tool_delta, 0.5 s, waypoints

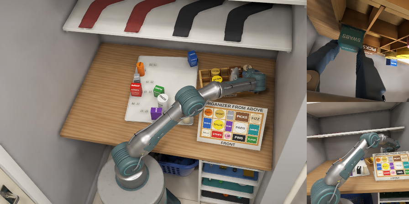R 375 1440 1262, -3 63 78, -100 -2 -2, 47. Base. Camera 1526, -7 79 61, 100 9 0

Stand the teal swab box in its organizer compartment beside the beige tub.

R500500500500500500515 B500500500
